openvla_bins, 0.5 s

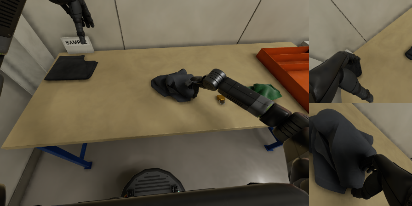R 223 -68 745, -1 58 82, -9 -81 57, 60, tips 15 10 125, 21 84 125, 4 84 125, -12 85 122, -27 87 109. L -233 -246 433, 0 59 81, 9 81 -59, 96, tips 15 12 123, 21 -106 124, 4 -106 125, -13 -107 122, -28 -104 102. Base. Head -5 52. Camera 586, 0 -59 -81

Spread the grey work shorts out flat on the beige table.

128 128 129 143 127 129 159 128 128 128 128 128 128 128 128 128 128 128 128 128 128 128 128 128 128 128 128 128 255 128 128 128 128 128 128 128 128 128 128 128 128 128 128 128 128 128 128 128 128
